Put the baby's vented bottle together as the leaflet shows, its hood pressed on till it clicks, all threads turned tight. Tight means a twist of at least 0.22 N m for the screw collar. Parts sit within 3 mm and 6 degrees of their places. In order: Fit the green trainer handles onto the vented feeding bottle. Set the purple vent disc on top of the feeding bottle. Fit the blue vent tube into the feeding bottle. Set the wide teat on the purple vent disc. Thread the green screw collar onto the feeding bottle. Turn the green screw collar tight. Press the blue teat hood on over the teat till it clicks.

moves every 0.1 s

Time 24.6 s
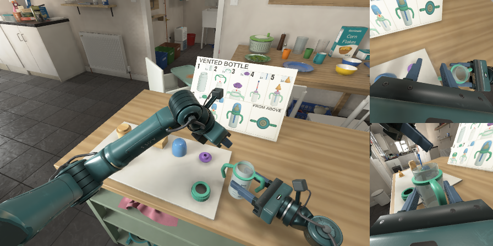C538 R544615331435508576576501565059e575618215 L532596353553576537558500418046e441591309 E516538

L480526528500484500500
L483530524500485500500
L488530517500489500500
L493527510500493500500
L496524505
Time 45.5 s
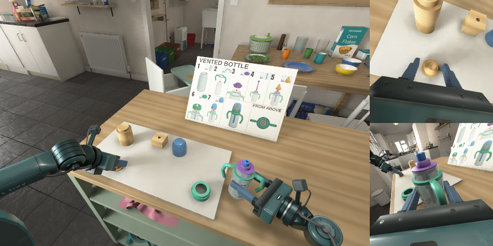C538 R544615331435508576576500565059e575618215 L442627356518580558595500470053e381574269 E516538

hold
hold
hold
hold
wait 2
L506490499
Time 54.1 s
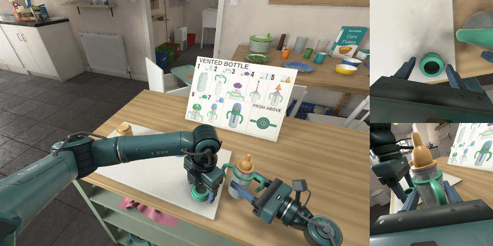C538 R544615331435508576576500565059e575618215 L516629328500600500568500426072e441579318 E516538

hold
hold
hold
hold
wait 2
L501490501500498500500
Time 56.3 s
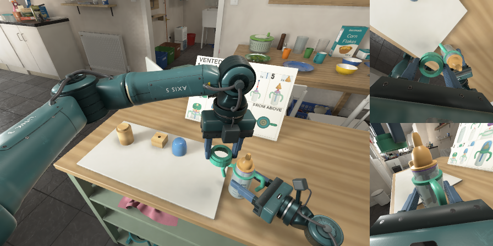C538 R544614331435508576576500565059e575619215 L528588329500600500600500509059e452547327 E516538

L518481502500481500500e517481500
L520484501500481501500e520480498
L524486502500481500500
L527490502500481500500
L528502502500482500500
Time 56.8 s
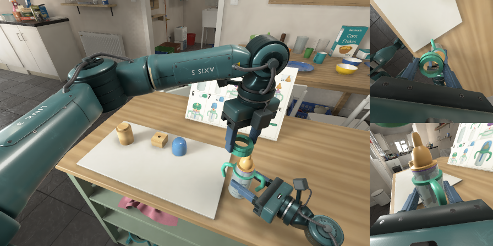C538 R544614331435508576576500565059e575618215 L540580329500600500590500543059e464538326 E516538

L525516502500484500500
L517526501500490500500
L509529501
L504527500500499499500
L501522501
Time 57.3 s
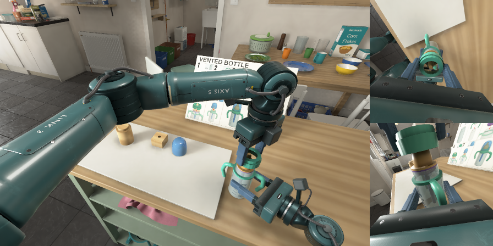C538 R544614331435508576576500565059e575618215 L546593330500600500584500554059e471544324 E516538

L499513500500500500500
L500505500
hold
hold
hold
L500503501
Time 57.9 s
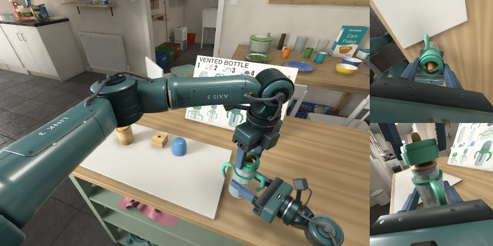C538 R544614331435508576576500565059e575618215 L546595330500600500584500554059e471545324 E516538

L499505501
L499506501
L500506500
L501508500
L501510500
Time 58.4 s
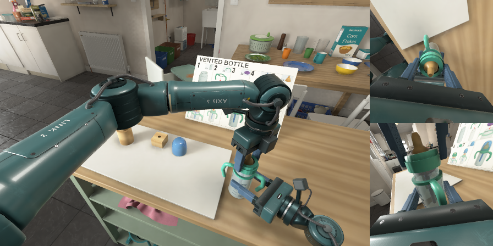C538 R544614331435508576576500565059e575618215 L546599330500600500584500554059e471547324 E516538

L500509500
L500507500
L500504501
hold
hold
L500502500500521500500
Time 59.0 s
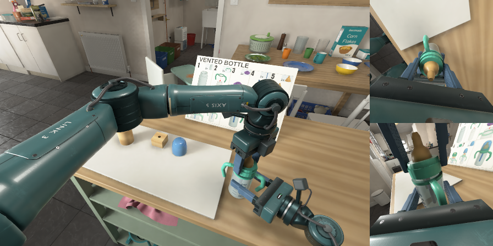C538 R544614331435508576576501565059e575618215 L546601330500600500584500554059e471548324 E516538

L500502500500543500500
L500502500499553500500
L500502500499553499500
L500502500500553499500
L500502500500553499500
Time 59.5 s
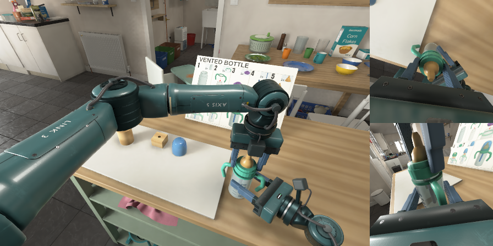C538 R544614331435508576576500565059e575618215 L546601330500600500596500471059e471547324 E516538

L500502500500554499500
L500502501499553499500
L500502501499554499500
L500502500499553498500
L500502500499554498500
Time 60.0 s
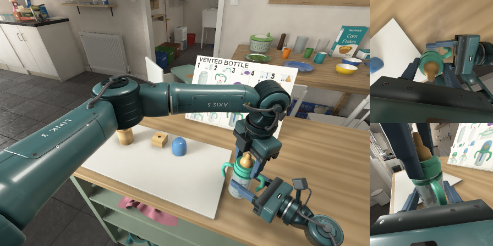C538 R544614331435508576576500565059e575618215 L546601330499600501530501405059e471547324 E516538

L500502500498553499500
L499502500498554499500
L499502500498554499500
L499502501499554500500
L499502501499553500500
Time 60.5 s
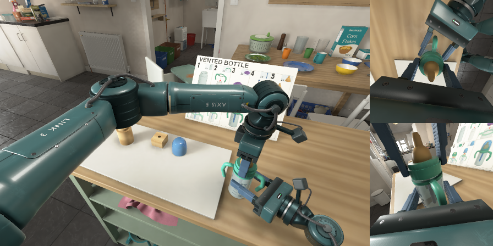C538 R544614331435508576576501565059e575618215 L546601330501600501439501421059e471546324 E516538

L499502501499553500500
L499502501499553500500
L500502501500553500500
L500502501500553500500
L500502501500553499500
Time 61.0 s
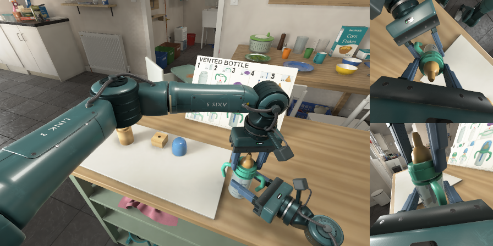C538 R544614331435508576576500565059e575618215 L546601330500600500400500505058e471546324 E516538

L500502501499553499500
L500502501499554499500
L500502501500553499500
L500502501500553498500
L501502501499549498500
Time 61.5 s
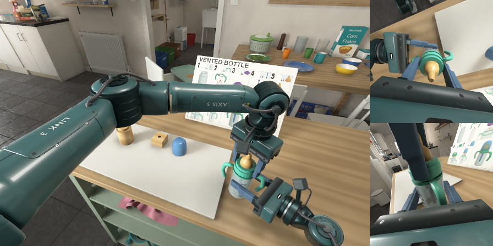C538 R544614331435508576576500565059e575618215 L546602330499600501447499585059e471545324 E516538

L501502501499531499500
L501501501499512499500
hold
hold
L501501500499500500510
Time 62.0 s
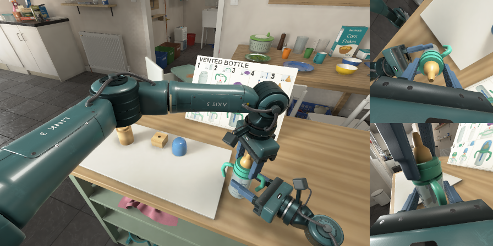C538 R544614331435508576576501565059e575618215 L546602330500600501473499596058e471545324 E516538

L501501500499500500509
hold
L500500501
L500500501500497499500
L500500500500479500500
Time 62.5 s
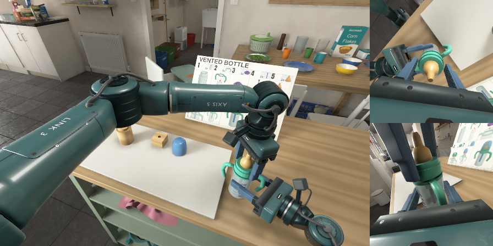C538 R544614331435508576576500565059e575618215 L546602330500600500471500596067e471546324 E516538

L500500500500460501500
L500500500500450501500
L500501500500448501500
L500501500500448501500
L500500500500448501500
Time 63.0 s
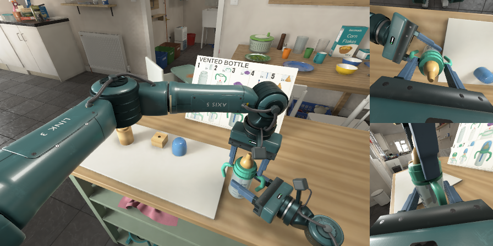C538 R544614331435508576576500565059e575618215 L546602330500600500409500541067e471546324 E516538

L500500500500449501500
L500500501500448501500
L500500501500448501500
L501500500501448501500
L500501500501448501500
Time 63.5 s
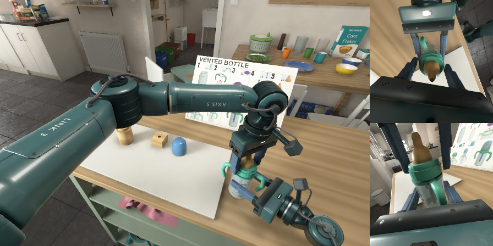C538 R544614331435508576576500565059e575618215 L546602330500600500413500451067e471546324 E516538

L500501500500448501500
L500500501500447500500
L500500500500448500500
L500500500500448501500
L500501500500448501500
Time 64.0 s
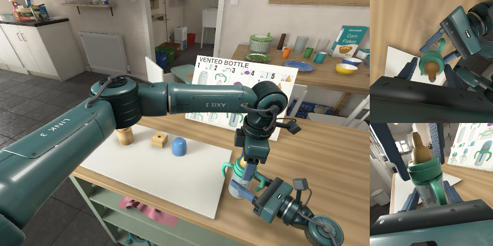C538 R544614331435508576576500565059e575618215 L546602330500600500490500401067e471546324 E516538

L501501500500448501500
L500500500500448501500
L500500500500448501500
L500500501500449501500
L500500501500448501500
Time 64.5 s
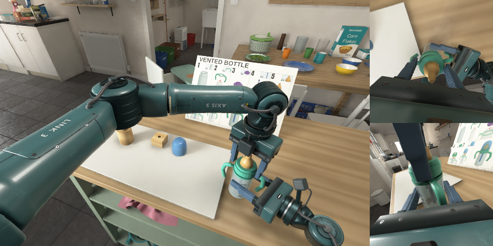C538 R544614331435508576576500565059e575618215 L546602330500600500575500433067e471547324 E516538

L500500500500448501500
L500500500500448501500
L500500501500447501500e500506499
L500500501500448501500
L500501500500452501500
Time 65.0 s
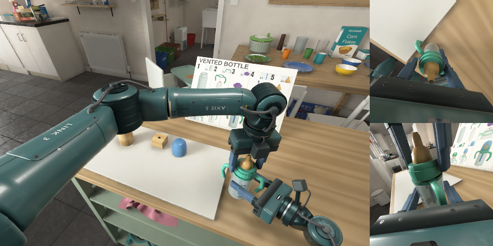C538 R544615331435508576576500565059e575618215 L546603330500600500598500522067e471550324 E516538

L500501500500469501500
hold
L500500500500498500500
L500500500500500500482
hold
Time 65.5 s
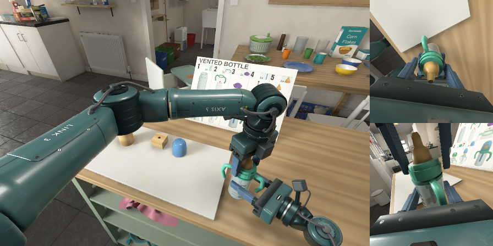C538 R544615331435508576576500565059e575618215 L546603330500600500588500548062e471550324 E516538

hold
hold
hold
hold
L500500500500521500500
L500501500500542499500
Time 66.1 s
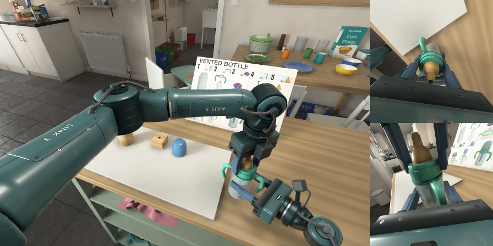C538 R544615331435508576576500565059e575618215 L546603330500600500595500530058e471550324 E516538

L500501500500552499500
L500501500500552499500
L500501500500552499500
L500501500499552499500
L500501500499553499500
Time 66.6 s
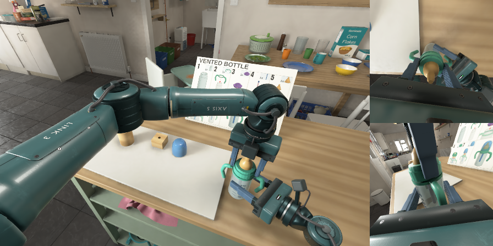C538 R544615331435508576576500565059e575618215 L546603330499600501580501440058e471549324 E516538

L500501500499552498500
L500501500499552498500
L500501500498552499500
L500501500498552499500
L500500500498552499500
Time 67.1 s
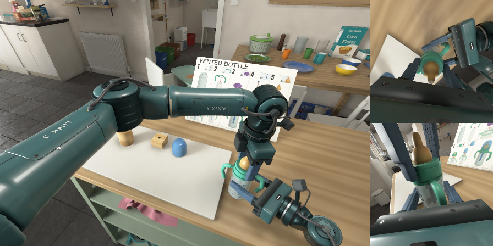C538 R544615331435508576576501565059e575618215 L546604330500600501497501400058e471548324 E516538

L499500500499552499500
L499500500499552500500
L499500501499553500500
L499500501499552500500
L499500501499552500500
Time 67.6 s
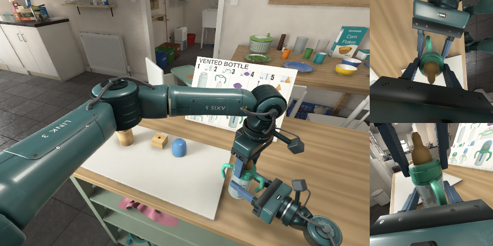C538 R544615331435508576576500565059e575618215 L546604330501600500417501444058e471547324 E516538

L500500501500552500500
L500500501500552500500
L500500501500552499500
L500500501500552499500
L500500501500552499500
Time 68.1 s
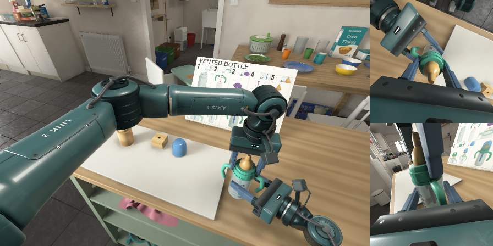C538 R544615331435508576576500565059e575618215 L546604330500600500406499535058e471547324 E516538

L500500501500552499500
L501500501499550498500
L501500501499542498500
L501500501499532499500
L500500500499519499500
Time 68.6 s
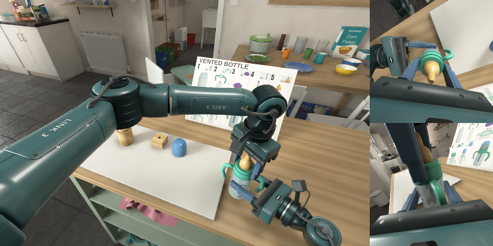C538 R544615331437508577577500564059e574618215 L546604330500600500453500588059e471546324 E516538

hold
L500500500500504500500
hold
hold
L500500500500502500513
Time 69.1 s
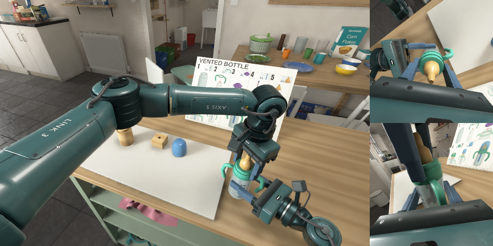C538 R544615331436507577577500564059e574618215 L546604330500600500456500590059e471546324 E516538

hold
hold
hold
L500500500500497500500
L500500500500478500500
